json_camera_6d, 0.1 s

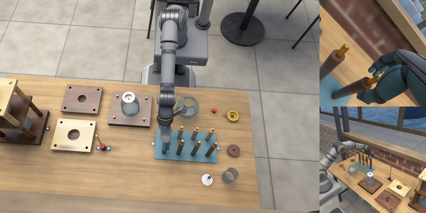R 27 151 1084, -3 44 90, -6 89 -44, 39, tips 13 14 105, 18 65 105, 3 65 106. Base. Camera 1206, 3 -44 -90
{"arm": {"position": [0.027, 0.151, 1.084], "rotation": [0.998, 0.066, -0.004, -0.061, 0.894, -0.444], "gripper": 0.039, "thumb": [0.013, 0.014, 0.105], "index": [0.018, 0.065, 0.105], "middle": [0.003, 0.065, 0.106]}, "base": [0.000, 0.000, 0.000]}

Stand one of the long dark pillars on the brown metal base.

{"arm": {"position": [0.026, 0.160, 1.103], "rotation": [0.998, 0.066, -0.004, -0.061, 0.894, -0.445], "gripper": 0.039, "thumb": [0.012, 0.013, 0.105], "index": [0.018, 0.064, 0.106], "middle": [0.003, 0.065, 0.106]}, "base": [0.000, 0.000, 0.000]}
